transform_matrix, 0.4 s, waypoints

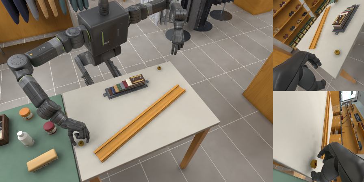R 547 -495 22, 56 -26 -79, 42 91 0, 28, tips 15 17 124, 15 77 126, 6 44 74, -10 40 66, -21 39 60. L 394 299 102, 1 0 -100, -72 69 0, 41, tips 15 -18 124, 24 -75 125, 6 -75 125, -10 -40 66, -21 -39 60. Base. Camera 1026 -527 872, -50 40 -76, 63 78 0
right matrix: -0.714 0.421 0.559 0.547 0.332 0.907 -0.258 -0.495 -0.616 0.002 -0.788 0.022; gripper: 0.028; thumb: 0.015 0.017 0.124; index: 0.015 0.077 0.126; middle: 0.006 0.044 0.074; ring: -0.010 0.040 0.066; little: -0.021 0.039 0.060
left matrix: -0.694 -0.720 0.006 0.394 -0.720 0.694 0.002 0.299 -0.006 -0.003 -1.000 0.102; gripper: 0.041; thumb: 0.015 -0.018 0.124; index: 0.024 -0.075 0.125; middle: 0.006 -0.075 0.125; ring: -0.010 -0.040 0.066; little: -0.021 -0.039 0.060
base: 0.000 0.000 0.000

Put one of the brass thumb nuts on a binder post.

right matrix: -0.714 0.421 0.559 0.546 0.332 0.907 -0.259 -0.495 -0.616 0.001 -0.788 0.014; gripper: 0.016; thumb: 0.016 0.028 0.122; index: 0.016 0.063 0.123; middle: 0.006 0.044 0.072; ring: -0.010 0.040 0.064; little: -0.021 0.039 0.058
left matrix: -0.694 -0.720 0.006 0.394 -0.720 0.694 0.001 0.299 -0.004 -0.003 -1.000 0.103; gripper: 0.042; index: 0.023 -0.075 0.125; little: -0.021 -0.039 0.059
